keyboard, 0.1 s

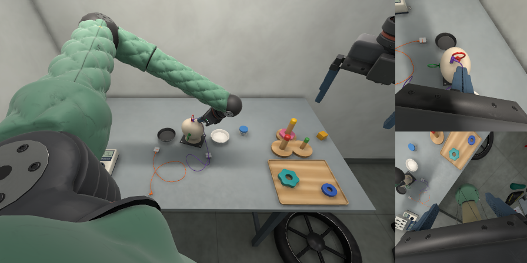R 305 239 290, 0 100 0, 76 0 -65, 110. L 11 622 667, -57 72 39, 55 -2 83, 1. Camera 776, 0 73 69, 100 0 0

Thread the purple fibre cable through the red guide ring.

L> d4 s1 j1 x1
